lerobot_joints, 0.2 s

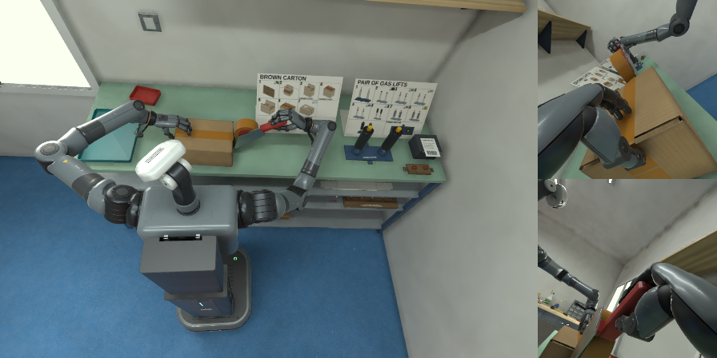R joints 23 33 29 79 133 -103 -52, 518 -305 1059, -1 94 -34, 11 34 93, 17, tips 15 26 123, 24 57 125, 6 61 125, -13 50 119. L joints 67 75 -70 102 146 -46 -70, 547 118 945, 3 -37 -93, -10 92 -37, 64, tips 17 -6 124, 27 -86 125, 6 -87 125, -16 -86 121. Torso joints 620. Base. Camera -320 -156 2044, 49 -9 -86, -5 -100 8
{"right_j1.pos": 22.8, "right_j2.pos": 32.8, "right_j3.pos": 29.3, "right_j4.pos": 78.9, "right_j5.pos": 132.9, "right_j6.pos": -102.6, "right_j7.pos": -52.4, "right_grip.pos": 17, "right_thumb_x.pos": 15.0, "right_thumb_y.pos": 25.8, "right_thumb_z.pos": 123.4, "right_index_x.pos": 24.4, "right_index_y.pos": 57.4, "right_index_z.pos": 124.6, "right_middle_x.pos": 5.6, "right_middle_y.pos": 60.6, "right_middle_z.pos": 125.0, "right_ring_x.pos": -12.8, "right_ring_y.pos": 49.5, "right_ring_z.pos": 119.2, "left_j1.pos": 66.9, "left_j2.pos": 75.2, "left_j3.pos": -70.0, "left_j4.pos": 102.3, "left_j5.pos": 145.8, "left_j6.pos": -45.7, "left_j7.pos": -69.7, "left_grip.pos": 66, "left_thumb_x.pos": 16.8, "left_thumb_y.pos": -6.3, "left_thumb_z.pos": 123.8, "left_index_x.pos": 27.1, "left_index_y.pos": -86.0, "left_index_z.pos": 124.5, "left_middle_x.pos": 5.6, "left_middle_y.pos": -87.1, "left_middle_z.pos": 124.6, "left_ring_x.pos": -16.1, "left_ring_y.pos": -86.1, "left_ring_z.pos": 120.9, "t1.pos": 620.4, "forward.pos": 0.0, "left.pos": 0.0, "turn_left.pos": 0.0}

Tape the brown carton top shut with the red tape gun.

{"right_j1.pos": 22.9, "right_j2.pos": 35.2, "right_j3.pos": 25.5, "right_j4.pos": 86.3, "right_j5.pos": 131.4, "right_j6.pos": -97.2, "right_j7.pos": -49.0, "right_grip.pos": 2, "right_thumb_x.pos": 22.4, "right_thumb_y.pos": 59.4, "right_thumb_z.pos": 111.3, "right_index_x.pos": 22.7, "right_index_y.pos": 32.2, "right_index_z.pos": 111.6, "right_middle_x.pos": 5.6, "right_middle_y.pos": 51.7, "right_middle_z.pos": 120.0, "right_ring_x.pos": -12.9, "right_ring_y.pos": 49.5, "right_ring_z.pos": 119.2, "left_j1.pos": 67.1, "left_j2.pos": 74.8, "left_j3.pos": -70.6, "left_j4.pos": 102.2, "left_j5.pos": 145.1, "left_j6.pos": -45.6, "left_j7.pos": -69.1, "left_grip.pos": 51, "left_thumb_x.pos": 17.8, "left_thumb_y.pos": -17.1, "left_thumb_z.pos": 123.7, "left_index_x.pos": 26.6, "left_index_y.pos": -85.2, "left_index_z.pos": 124.5, "left_middle_x.pos": 5.6, "left_middle_y.pos": -78.7, "left_middle_z.pos": 124.5, "left_ring_x.pos": -15.6, "left_ring_y.pos": -85.9, "left_ring_z.pos": 120.8, "t1.pos": 620.8, "forward.pos": 0.0, "left.pos": 0.0, "turn_left.pos": 0.0}
